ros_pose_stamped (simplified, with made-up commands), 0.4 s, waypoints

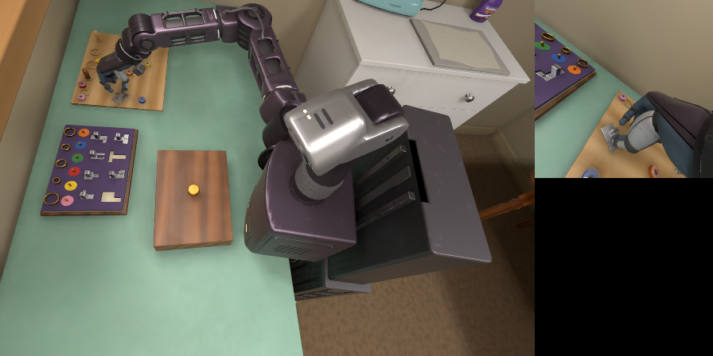R 527 -334 844, -2 8 -100, 99 14 0, 10, tips 13 24 105, 13 55 106, 5 37 62, -8 33 56, -18 33 50. Base. Camera 195 201 1490, -16 -47 -87, -97 -9 23
pose: {position: {x: 0.5274, y: -0.3340, z: 0.8436}, orientation: {x: -0.655, y: -0.755, z: -0.027, w: 0.034}}
gripper: {position: 0.0098}
thumb: {thumb_x: 0.0126, thumb_y: 0.0237, thumb_z: 0.1047}
index: {index_x: 0.0128, index_y: 0.0551, index_z: 0.1058}
middle: {middle_x: 0.0053, middle_y: 0.0369, middle_z: 0.0620}
ring: {ring_x: -0.0082, ring_y: 0.0335, ring_z: 0.0555}
little: {little_x: -0.0182, little_y: 0.0328, little_z: 0.0502}
base: {forward: 0.0000, left: 0.0000, turn_left: 0.000}

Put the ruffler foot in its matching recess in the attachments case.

pose: {position: {x: 0.5286, y: -0.3324, z: 0.8437}, orientation: {x: -0.442, y: -0.897, z: -0.011, w: 0.019}}
gripper: {position: 0.0099}
thumb: {thumb_x: 0.0130, thumb_y: 0.0235, thumb_z: 0.1048}
index: {index_x: 0.0132, index_y: 0.0546, index_z: 0.1059}
middle: {middle_x: 0.0053, middle_y: 0.0369, middle_z: 0.0618}
ring: {ring_x: -0.0082, ring_y: 0.0334, ring_z: 0.0555}
little: {little_x: -0.0180, little_y: 0.0328, little_z: 0.0494}
base: {forward: -0.0001, left: -0.0001, turn_left: 0.000}
